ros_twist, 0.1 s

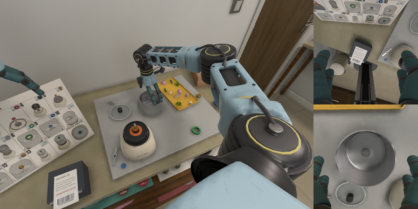R 535 -460 129, -3 -10 -99, -96 27 0, 112, tips 19 -74 126, 19 74 126, -19 74 127, -19 -74 126. L 578 0 381, 0 0 -100, 0 -100 0, 112, tips 19 66 131, 19 -66 131, -19 -66 131, -19 66 131. Base. Head -46 46. Camera 110 -61 657, 47 -50 -72, -72 -69 0

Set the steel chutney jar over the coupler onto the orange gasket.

right_twist: {linear: {x: -0.003, y: -0.002, z: -0.081}, angular: {x: 0.00, y: 0.00, z: 0.00}}
right_gripper: {position: 0.112}
right_thumb: {thumb_x: 0.000, thumb_y: 0.000, thumb_z: 0.000}
right_index: {index_x: 0.000, index_y: 0.000, index_z: 0.000}
right_middle: {middle_x: 0.000, middle_y: 0.000, middle_z: 0.000}
right_ring: {ring_x: 0.000, ring_y: 0.000, ring_z: 0.000}
left_twist: {linear: {x: 0.000, y: 0.000, z: 0.000}, angular: {x: 0.00, y: 0.00, z: 0.00}}
left_gripper: {position: 0.112}
left_thumb: {thumb_x: 0.000, thumb_y: 0.000, thumb_z: 0.000}
left_index: {index_x: 0.000, index_y: 0.000, index_z: 0.000}
left_middle: {middle_x: 0.000, middle_y: 0.000, middle_z: 0.000}
left_ring: {ring_x: 0.000, ring_y: 0.000, ring_z: 0.000}
cmd_vel: {linear: {x: 0.000, y: 0.000}, angular: {z: 0.00}}
head: {pan: 0.00, tilt: 0.00}
